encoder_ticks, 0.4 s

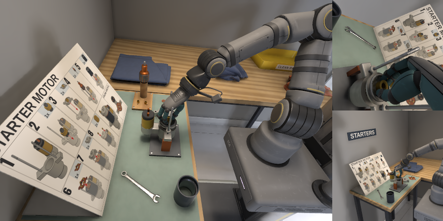R joints 108 35 103 131 -33 26 -19, 428 -39 111, 6 -11 -99, 87 49 0, 14, tips 13 25 104, 20 52 105, 6 53 105. Torso joints 522. Base. Camera 490 357 516, -9 -73 -68, -99 1 12
3282,2442,3220,3539,1672,2346,1831,14,13,25,104,20,52,105,6,53,105,522,0,0,2048

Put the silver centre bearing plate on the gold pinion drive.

3257,2433,3179,3552,1664,2310,1830,0,14,37,101,19,46,103,5,47,102,522,0,0,2048
